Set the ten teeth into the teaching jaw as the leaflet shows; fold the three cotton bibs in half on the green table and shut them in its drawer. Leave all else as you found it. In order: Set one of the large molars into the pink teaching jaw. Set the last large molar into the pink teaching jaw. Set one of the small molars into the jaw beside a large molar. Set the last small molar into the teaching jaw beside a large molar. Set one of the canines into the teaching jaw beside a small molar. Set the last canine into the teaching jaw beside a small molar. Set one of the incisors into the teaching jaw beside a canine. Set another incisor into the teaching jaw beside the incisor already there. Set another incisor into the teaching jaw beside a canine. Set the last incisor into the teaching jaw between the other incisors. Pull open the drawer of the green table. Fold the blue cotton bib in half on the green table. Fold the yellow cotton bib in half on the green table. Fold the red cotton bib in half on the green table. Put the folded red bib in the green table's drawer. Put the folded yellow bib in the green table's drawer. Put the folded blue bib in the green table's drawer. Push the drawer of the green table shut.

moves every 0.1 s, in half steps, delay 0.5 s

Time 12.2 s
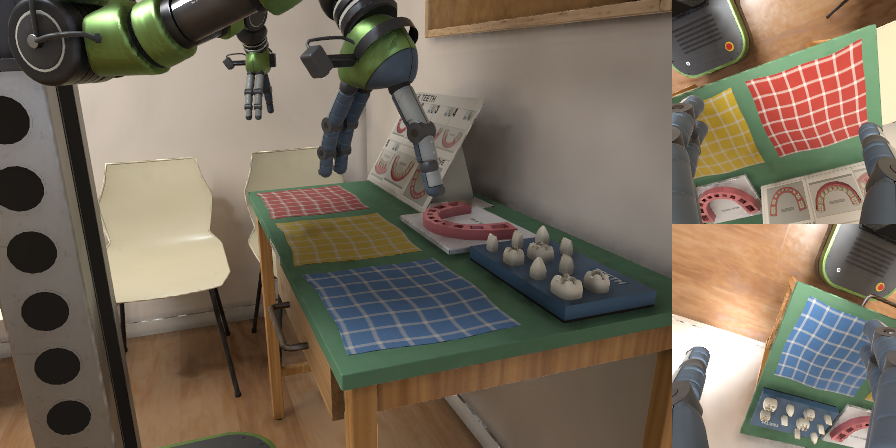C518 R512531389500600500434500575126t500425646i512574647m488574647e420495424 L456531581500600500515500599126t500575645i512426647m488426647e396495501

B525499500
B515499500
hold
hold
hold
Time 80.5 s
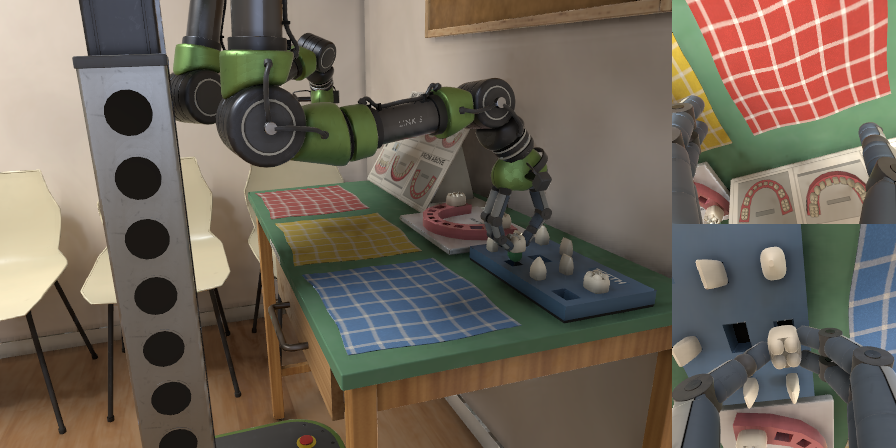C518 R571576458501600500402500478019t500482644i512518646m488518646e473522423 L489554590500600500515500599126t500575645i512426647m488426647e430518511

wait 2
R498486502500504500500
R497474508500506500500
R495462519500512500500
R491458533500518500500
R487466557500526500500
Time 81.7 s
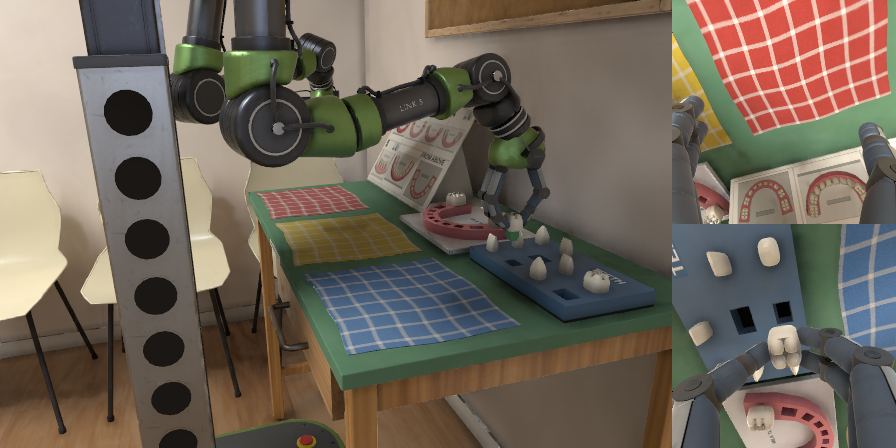C518 R570568462501600500401500486019t500482644i512518646m488518646e475522423 L489554590500600500515500599126t500575645i512426647m488426647e430518511

R479498596502540500500
R480498594500538500500
R482496594500538500500t500518493m500482493
R481496596500538502500
R481496596500540502500
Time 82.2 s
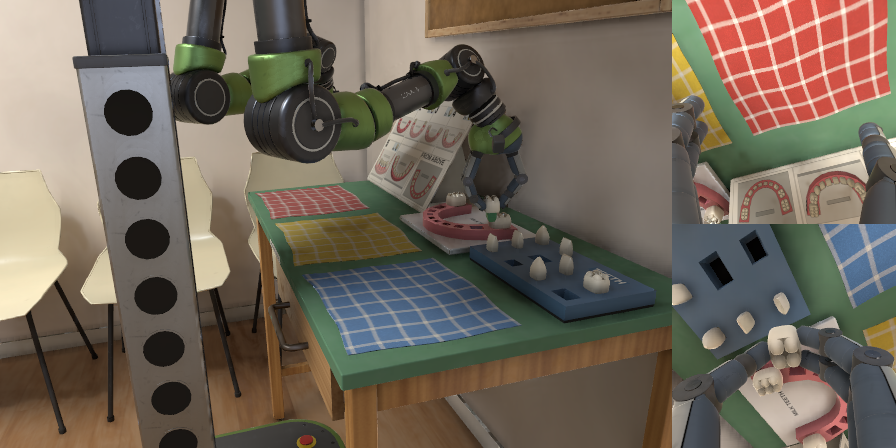C518 R566566482500600500401501515019t500482644i512518646m488518646e483522428 L490554591500600500515500599126t500575645i512426647m488426647e430518511

R480496594500540500500
R480496594502538500500
R480498594502538500500
R482498594502538500500
R482498592500538500500
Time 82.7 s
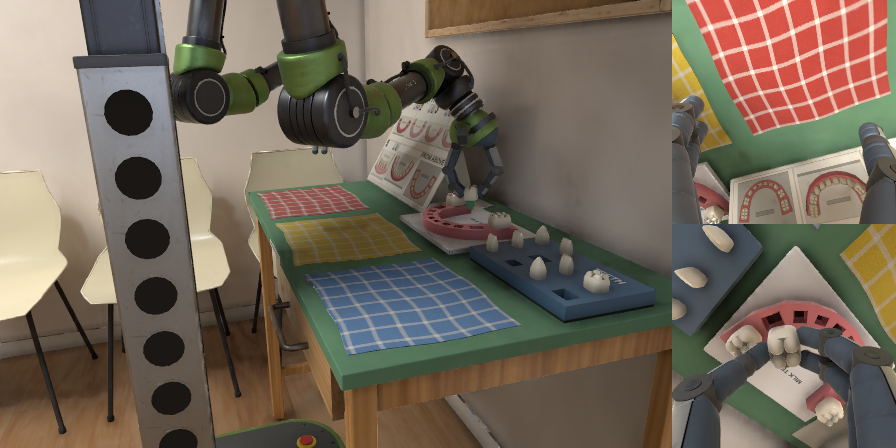C518 R563566502500600499409501540019t500482644i512518646m488518646e493520442 L489554591500600500515500599126t500575645i512426647m488426647e430518511

R483500582500534500500
R485504571500530502500
R488506553502522502500
R490506537502516500500
R493504519502510500500
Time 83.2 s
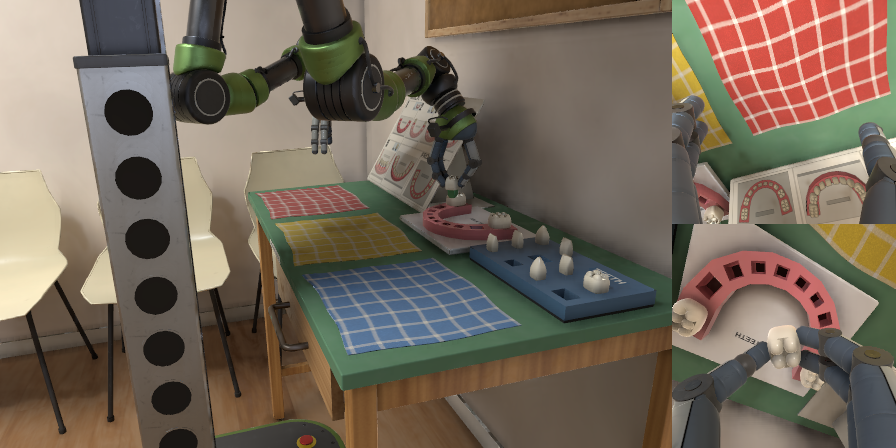C518 R559566525500600500427500568019t500482644i512518646m488518646e501513461 L489554591500600500515500599126t500575645i512426647m488426647e430518511

hold
hold
hold
hold
hold
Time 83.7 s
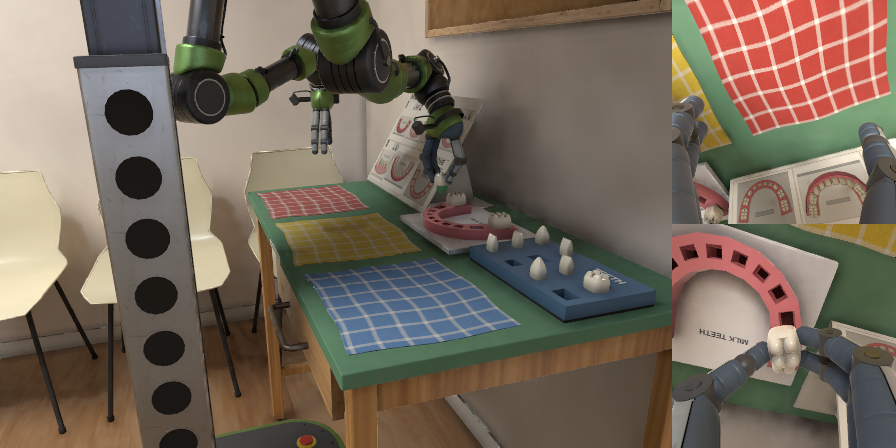C518 R556567539500600500441500581019t500482644i512518646m488518646e506504476 L489554591500600500515500599126t500575645i512426647m488426647e430518511

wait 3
R499500496
R499502496
R499506496
R499508496
R499512496
R497514495500500498500
R497514495
R497512495
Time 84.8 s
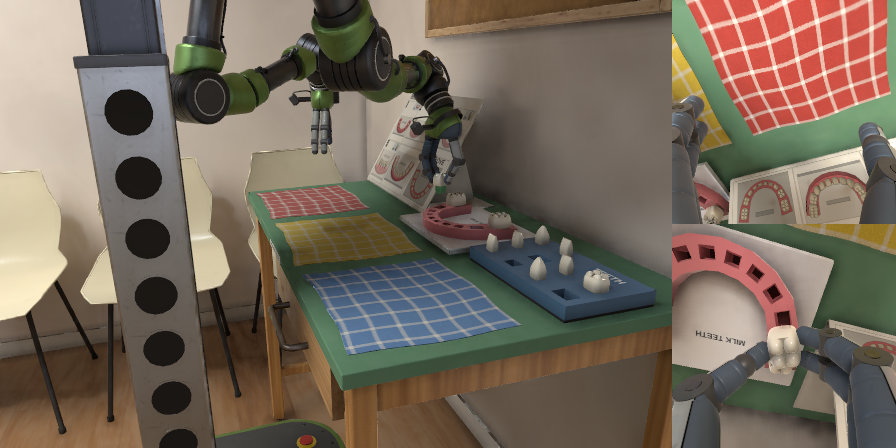C518 R556568539499600500442500582019t500482644i512518646m488518646e507503477 L489554591500600500515500599126t500575645i512426647m488426647e430518511

R499510496
hold
R498504498
hold
hold
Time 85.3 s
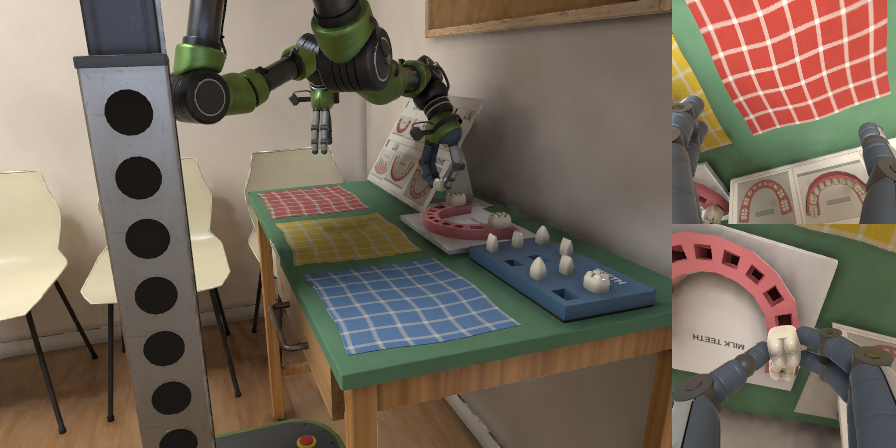C518 R555570539500600500442500582019t500482644i512518646m488518646e506503477 L489554591500600500515500599126t500575645i512426647m488426647e430518511

hold
R498500498
R500502498
R500506498
R500510498
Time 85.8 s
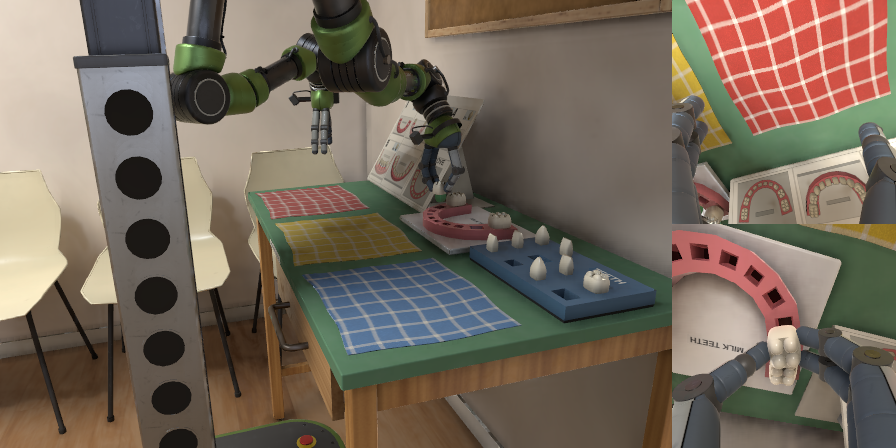C518 R555572539500600500442500582019t500482644i512518646m488518646e506503477 L489554591500600500515500599126t500575645i512426647m488426647e430518511

R498512498
R498516498
R498516498
R498518498
R498516498
R498514498
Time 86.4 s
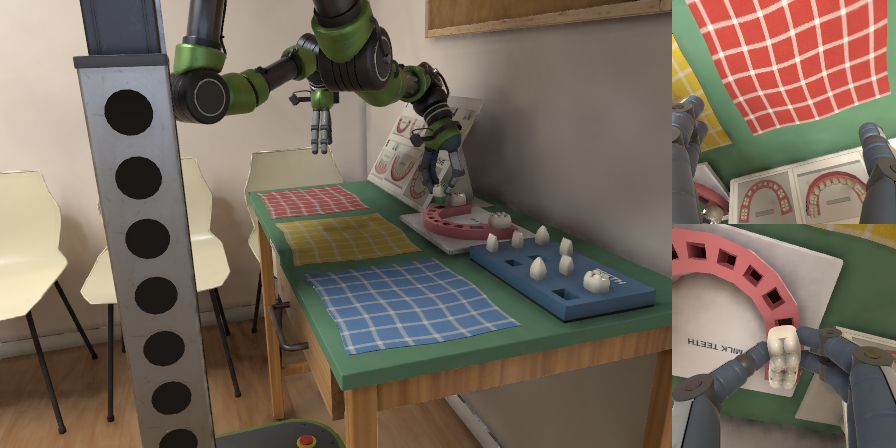C518 R556574539500600500442500582019t500482644i512518646m488518646e507503477 L489554591500600500515500599126t500575645i512426647m488426647e430518511

R498510498
R498506498
hold
R500500498
hold
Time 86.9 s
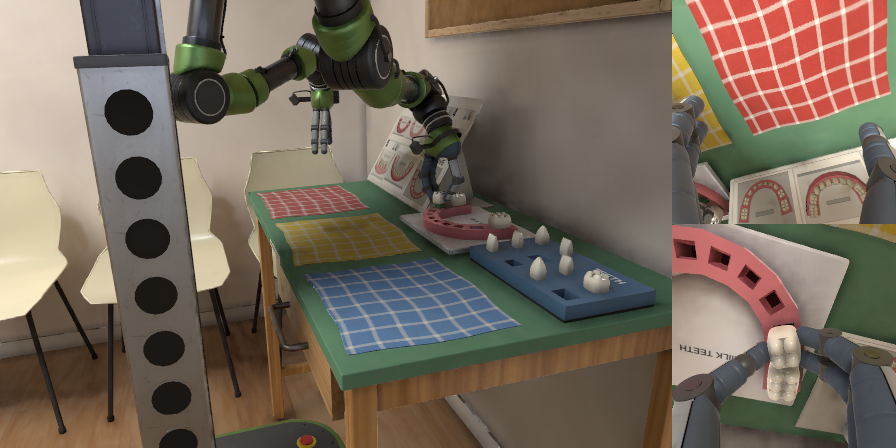C518 R555578539500600500442500582019t500482644i512518646m488518646e507502478 L489554591500600500515500599126t500575645i512426647m488426647e430518511

hold
R498502498
R499506496
R499508496
R498508498
R500506498
R498508498
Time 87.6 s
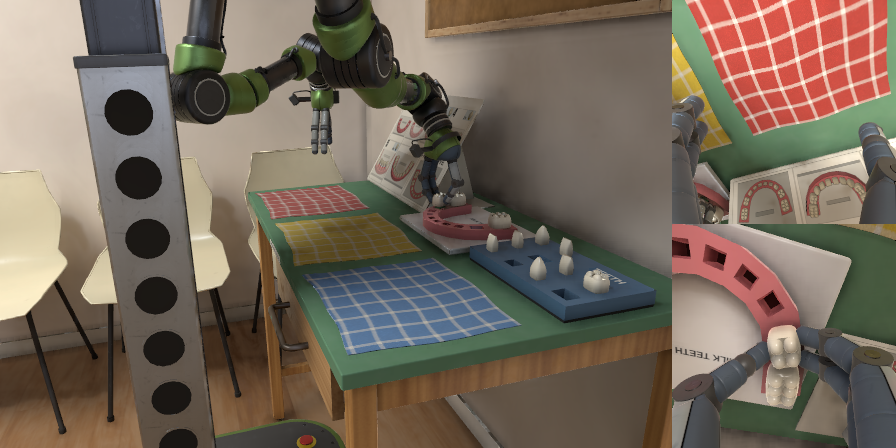C518 R555579539500600500442500582019t500482644i512518646m488518646e507502478 L489554591500600500515500599126t500575645i512426647m488426647e430518511

hold
hold
hold
R499502496
R499498496
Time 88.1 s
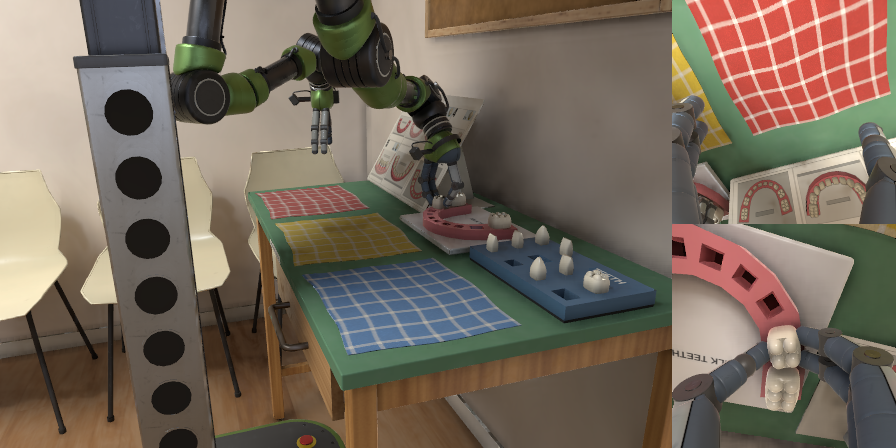C518 R555580539500600500442500582019t500482644i512518646m488518646e507502479 L489554591500600500515500599126t500575645i512426647m488426647e430518511

hold
hold
hold
Rt500509497i500491497m500491497
Rt500501500i500499500m500499500
Rt500499500i500501500m500501500
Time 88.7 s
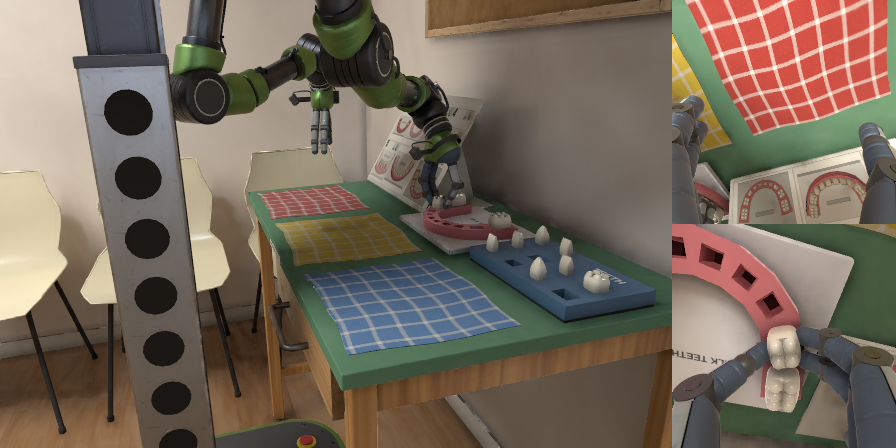C518 R555581539500600500442500582019t500482644i512517646m488518646e507502479 L489554591500600500515500599126t500575645i512426647m488426647e430518511

Rt500497500i500503500m500503500
Rt500496500i500504500m500503500
Rt500494500i500506500m500505500
Rm500505500
hold
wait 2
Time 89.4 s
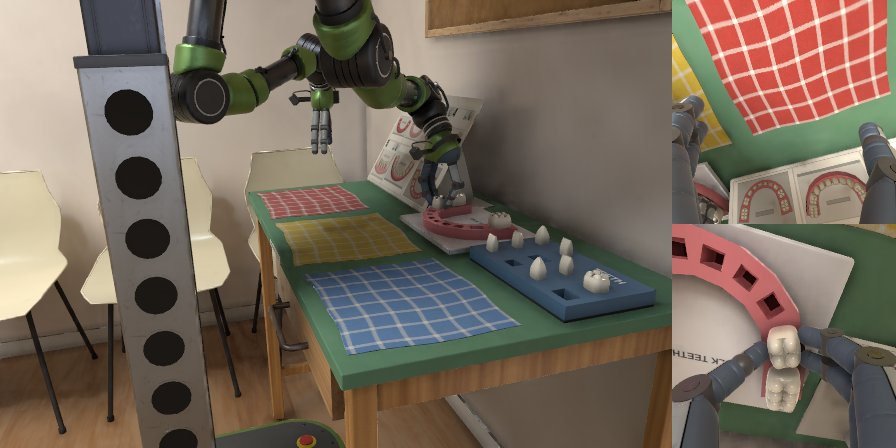C518 R555580539500600500442500582024t500479645i512520646m488520646e507502479 L489554591500600500515500599126t500575645i512426647m488426647e430518511

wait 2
R500488498
R498476498
R498460498
R499450496
R498438484
R497432465
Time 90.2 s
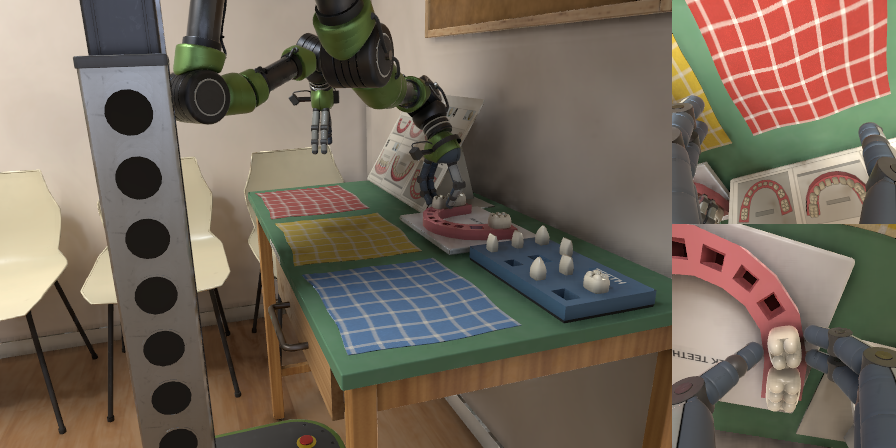C518 R555581539500600500442500582035t500474645i512525646m488526646e507502479 L489554591500600500515500599126t500575645i512426647m488426647e430518511

R497440443
R495452428
R495466426
R496474435
R498480449
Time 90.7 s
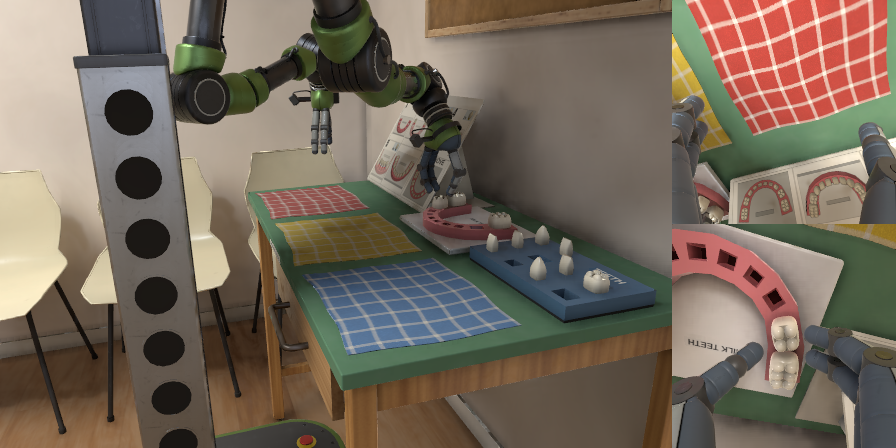C518 R556572538500600500442500582035t500474645i512525646m488526646e506504476 L489554591500600500515500599126t500575645i512426647m488426647e430518511

R499486464
R499492478
hold
hold
hold
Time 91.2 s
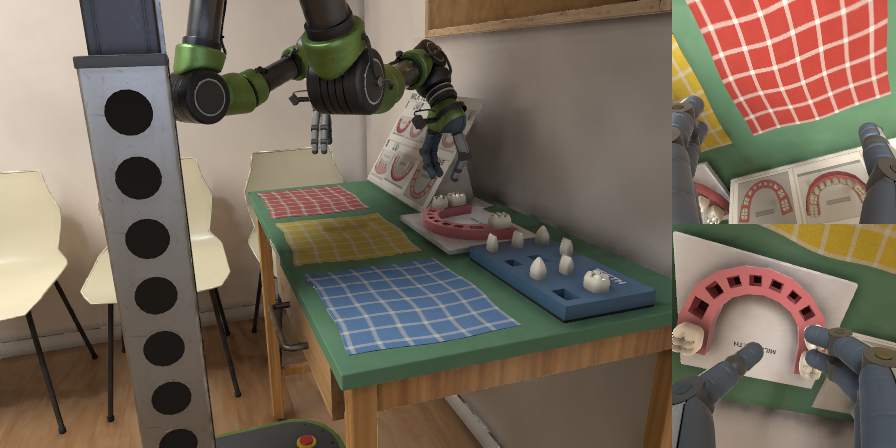C518 R555562525500600501442500582035t500474645i512525646m488526646e502512464 L489554591500600500515500599126t500575645i512426647m488426647e430518511

R498498500
hold
hold
hold
hold
hold
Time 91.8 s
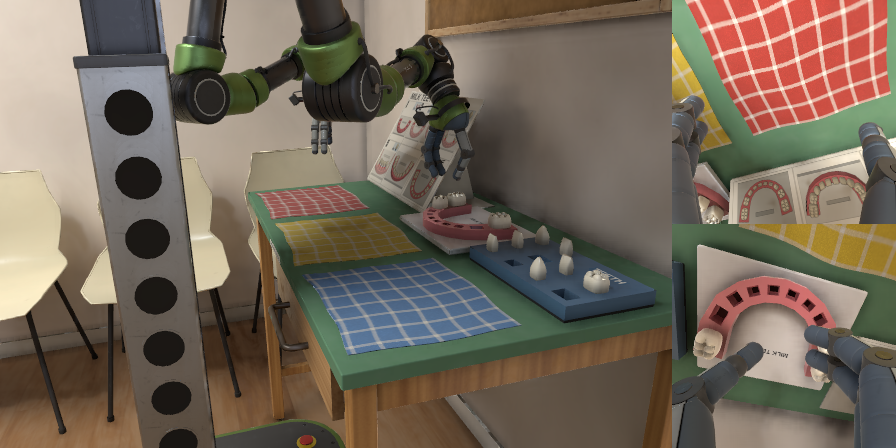C518 R555560520500600500442500582035t500474645i512525646m488526646e501514460 L489554591500600500515500599126t500575645i512426647m488426647e430518511

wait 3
R500496486 L503498492500502500500t500496500i500504500m500504500
R500494472500498500500 L508498489t500488500i500512500m500512500
R501490454500496500500 L508498489t500488500i500512500m500512500
R500488443 L503498492t500489500i500511500m500511500
R501490456500496500500 Lt500489500i500511500m500511500
R500494476 Lt500489500i500511500m500511500
Lt500489500i500511500m500511500
Lt500489500i500511500m500511500
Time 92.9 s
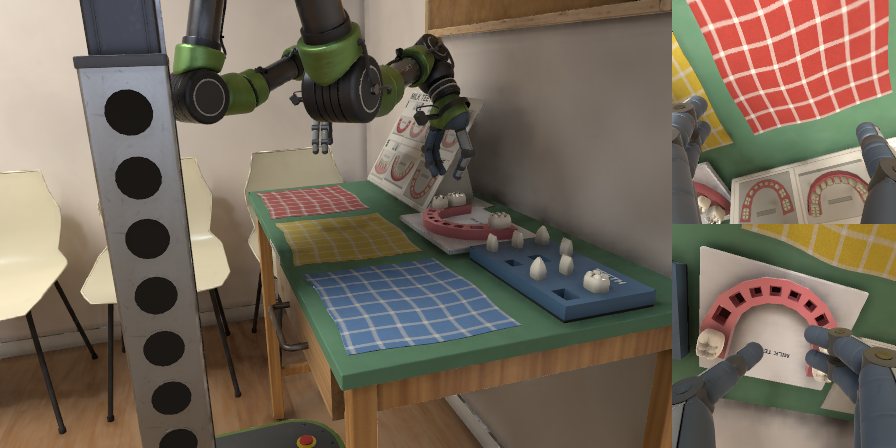C518 R555560519500600500442500581035t500474645i512525646m488526646e500514459 L490554590500600500515500599123t500571646i512431647m488431647e430518511

Lt500489500i500511500m500511500
Lt500489500i500511500m500511500
Lt500489500i500512500m500512500
L497498495t500489500i500512500m500512500
L497496495i500507500m500507500
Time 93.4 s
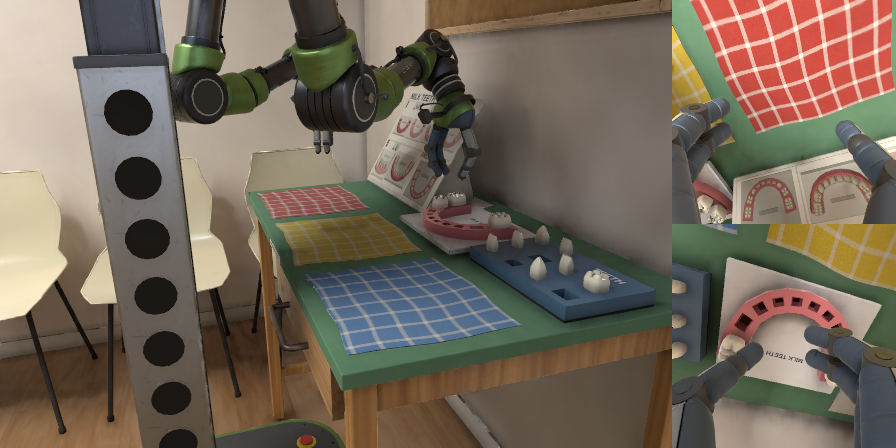C518 R555558511500600500440500580035t500474645i512525646m488526646e498516454 L491554589500600500515500599087t500553646i512448647m488448647e429518511

Lt500493499i500505499m500505499
Lt500497500i500503500m500503500
Lt500494498i500505499m500505499
Lt500486496i500511498m500511498
Lt500497500i500502500m500502500
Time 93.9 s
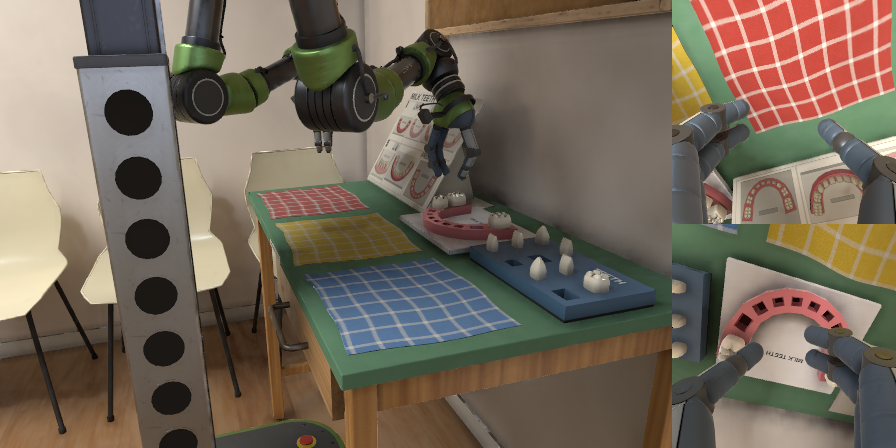C518 R555558511500600500440500580035t500474645i512525646m488526646e498516454 L491554589500600500516500599055t500537646i512465647m488465647e429518511

R499498492 L504498501500502500500t500502501
R499496480 L512498502500504500500
R499492464500498500500 L526498504500506500500t500504501
R502486448 L539500508500510500500
R504484432500496500500 L553498512500512500500
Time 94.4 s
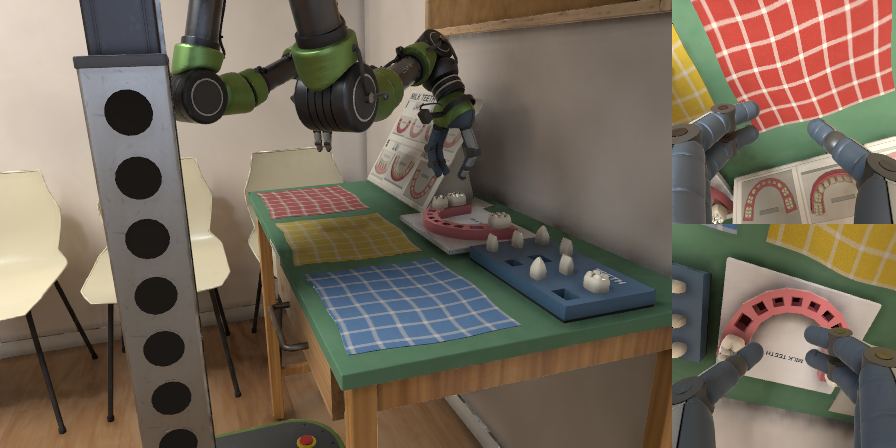C518 R555558511500600500440500580035t500474645i512525646m488526646e498516454 L490554589500600500516500599037t500527644i512473646m488473646e429517511

R505482416500494500500 L566498516500516500500
R504482406500492500500 L575496513500518500500
R505480400500492500500 L578498506500520498500
R505480398500492500500 L573498487500520498500
R505478398498492500500 L564500463500522498500
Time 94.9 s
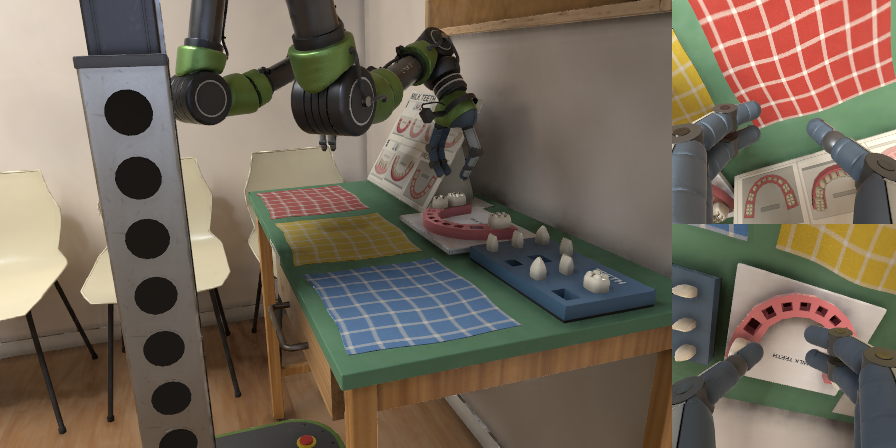C518 R555557507500600500439500580035t500474645i512525646m488526646e497518450 L493554590500600500518500598039t500528645i512473646m488473646e431519514

R505480400498492500500 L553500443500522500500
R505480400498494500500 L547500432500522500500
R505480400500494500500 L541500427500520498500
R505480400500492500500 L541502427500520498500
R505480400498492498500 L541502427500520498500
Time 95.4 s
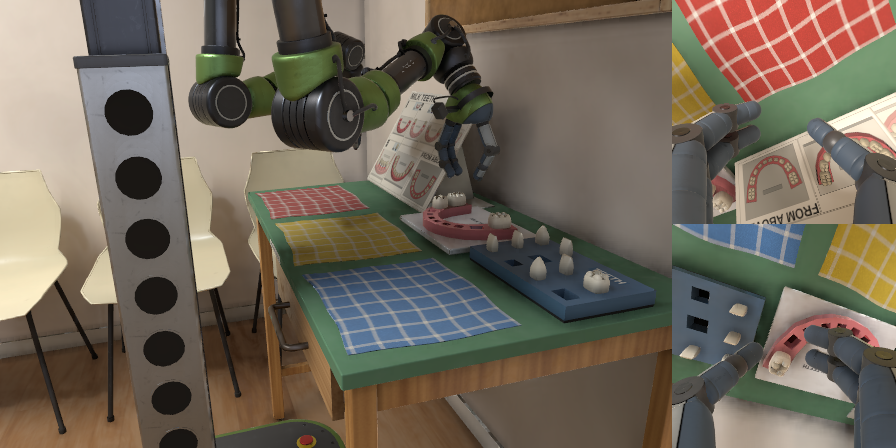C518 R557553489500600501436500577035t500474645i512525646m488526646e491521437 L509554592500600500531500595039t500529645i512472646m488472646e439521524

R505480400498492498500 L541502427498522500500
R505478400 L541502427498522500500
R503478399500496500500 L541502427498520500500
R503478399 L539502427498520498500
R501480401498500500500 L539502427498518498500
